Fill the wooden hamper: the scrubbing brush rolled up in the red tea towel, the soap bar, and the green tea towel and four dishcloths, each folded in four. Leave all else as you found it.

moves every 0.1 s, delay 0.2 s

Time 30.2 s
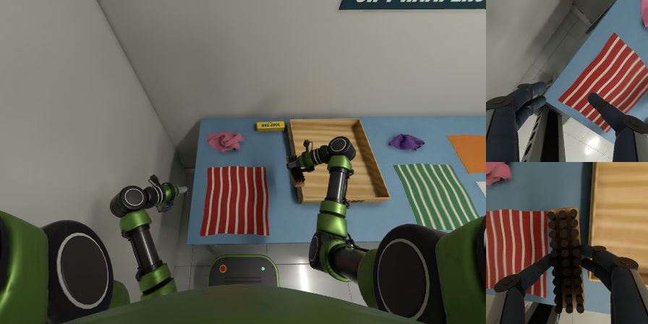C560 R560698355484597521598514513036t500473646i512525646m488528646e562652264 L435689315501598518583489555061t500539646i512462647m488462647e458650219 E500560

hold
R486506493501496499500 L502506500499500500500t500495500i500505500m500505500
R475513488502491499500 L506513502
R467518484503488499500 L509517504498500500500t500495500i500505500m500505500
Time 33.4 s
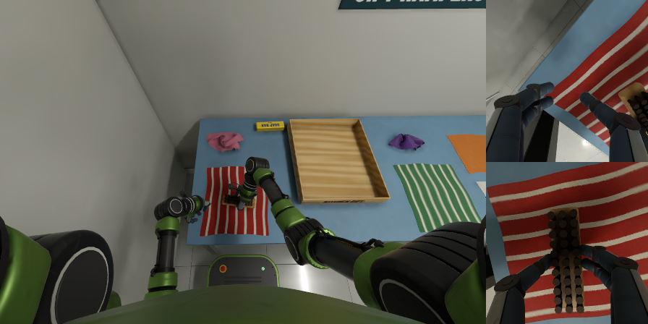C560 R495732329469595499508503600036t500473646i512525646m488528646e544649272 L452724311500600502577499563038t500528646i512473647m488473647e449649215 E500560

R495509497 L504508485499498500500
R496509498501499500500 L504507485499498500500
R497509498500499500500 L504507484499498500500t500499500i500501500m500501500
R498510499500498500500 L504506484499498500500
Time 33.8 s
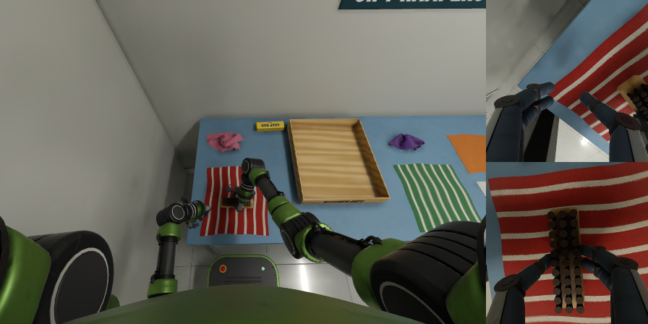C560 R492735329469595497501503600036t500473646i512525646m488528646e542648276 L453727306500600501576499565037t500528645i512473647m488473647e449648211 E500560

R498509499 L503506485500498500500
R499506499 L502504489
hold
hold
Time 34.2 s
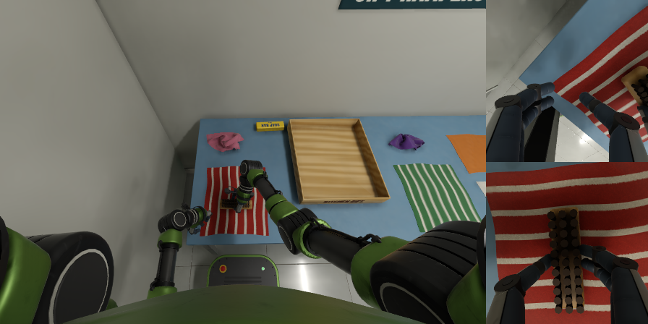C560 R491739329469595496499503600036t500473646i512525646m488528646e540647279 L454729301500600500574500567036t500527645i512474647m488474647e449646207 E500560

R501499499
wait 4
R501500499 L501499500
Rt500518495i500487496m500486496
hold
hold
